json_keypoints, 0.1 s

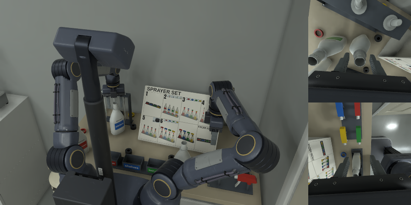R 299 -329 1136, 0 0 -100, -100 -4 0, 52. L 548 194 1035, 0 0 -100, 34 -94 0, 52. Base. Camera -577 -304 1891, 80 20 -57, 24 -97 -1
{"right": {"points": [298.6, -329.4, 1256.2, 334.8, -327.9, 1136.2, 262.7, -330.9, 1136.1]}, "left": {"points": [548.3, 194.4, 1155.2, 560.0, 160.7, 1035.1, 535.4, 228.3, 1035.3]}, "base": [0.0, 0.0, 0.000]}

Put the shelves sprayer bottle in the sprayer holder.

{"right": {"points": [298.6, -329.5, 1256.2, 334.8, -328.0, 1136.2, 262.7, -331.1, 1136.1]}, "left": {"points": [548.1, 194.3, 1155.5, 553.1, 179.3, 1035.5, 542.3, 209.3, 1035.5]}, "base": [0.1, 0.1, 0.000]}
